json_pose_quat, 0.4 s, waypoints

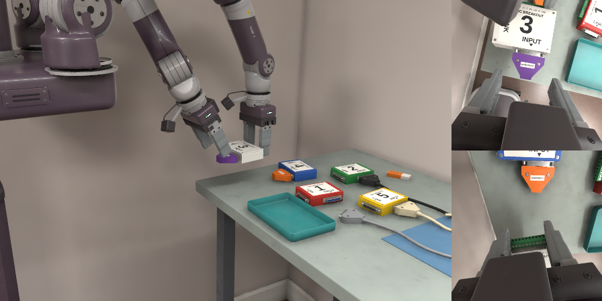R 521 -106 95, 1 0 -100, 8 -100 0, 51. L 381 -132 129, 48 3 -88, 7 -100 1, 72. Camera -143 -1059 471, 49 82 -31, 86 -51 1
{"right": {"position": [0.521, -0.106, 0.095], "rotation": [0.002, -0.999, -0.038, -0.005], "gripper": 0.051}, "left": {"position": [0.381, -0.132, 0.129], "rotation": [0.005, -0.968, -0.034, -0.248], "gripper": 0.072}}

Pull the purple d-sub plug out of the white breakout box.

{"right": {"position": [0.521, -0.105, 0.095], "rotation": [0.002, -0.999, -0.038, -0.003], "gripper": 0.038}, "left": {"position": [0.418, -0.127, 0.101], "rotation": [0.009, -0.967, -0.038, -0.252]}}
